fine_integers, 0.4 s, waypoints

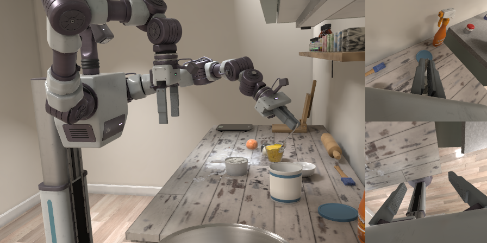R 423 -259 312, 0 0 -100, 0 -100 0, 104. L 772 -68 236, 64 -49 -59, -67 -74 -11, 8. Camera 704 -1182 470, -25 95 -18, 97 25 -5
42342,-25949,31203,-31413,8,14,10399,77242,-6759,23640,24167,-10098,12799,833

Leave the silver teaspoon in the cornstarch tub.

42311,-25869,31223,-31405,4,18,10400,78560,-9653,17850,24142,-8498,12270,0
